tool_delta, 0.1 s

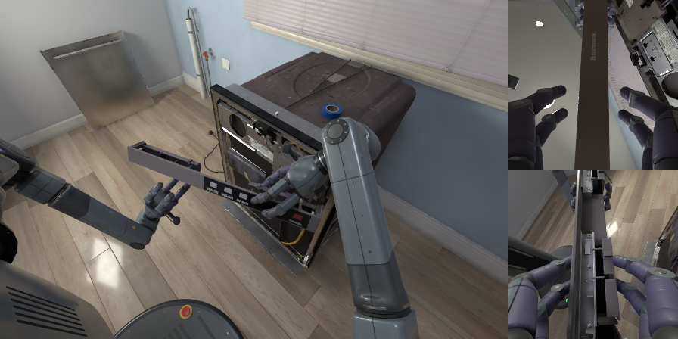R 28 517 356, -69 72 -1, 34 34 88, 59, tips 22 -38 175, 22 40 175, -22 39 175, -22 -38 175. L -251 561 446, 61 -79 7, 34 34 88, 89, tips 22 53 176, 22 -55 176, -22 -55 176, -22 55 176. Camera 1286, -1 75 67, 100 1 0

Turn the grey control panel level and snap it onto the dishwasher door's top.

R501499499501503499485t500542483i500442472m500442473r500557472 L503500537500497500494t500497500i500504500m500504500r500496500
